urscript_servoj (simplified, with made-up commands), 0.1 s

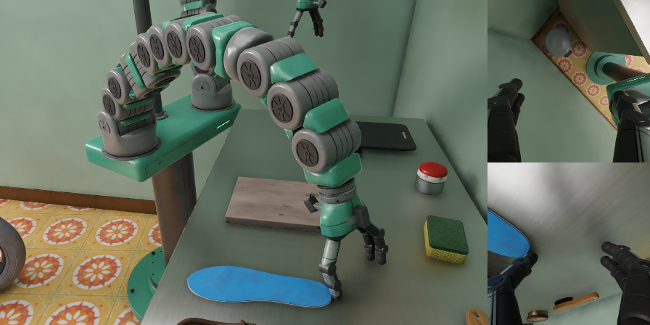R joints 10 19 5 10 0 21 -91, 839 -422 931, 34 -3 -94, 29 95 8, 93, tips 0 -55 146, 12 55 147, -12 55 147. L joints 12 -4 22 24 -43 33 62, 332 433 1119, 0 0 -100, -36 -93 0, 126, tips 0 75 145, 12 -74 147, -12 -74 147. Camera 932 -916 1421, -47 72 -50, 84 54 -1
right: servoj([0.1686, 0.3285, 0.0829, 0.1716, -0.0083, 0.3745, -1.5850])
right: rq_move(68)
right: set_thumb([0.000, -0.055, 0.146])
right: set_index([0.012, 0.055, 0.147])
right: set_middle([-0.012, 0.055, 0.147])
left: servoj([0.2071, -0.0743, 0.3811, 0.4243, -0.7470, 0.5674, 1.0790])
left: rq_move(0)
left: set_thumb([0.000, 0.075, 0.145])
left: set_index([0.012, -0.074, 0.147])
left: set_middle([-0.012, -0.074, 0.147])

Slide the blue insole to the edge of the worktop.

right: servoj([0.1901, 0.2956, 0.0993, 0.2228, -0.0225, 0.3416, -1.6166])
right: rq_move(61)
right: set_thumb([0.000, -0.058, 0.146])
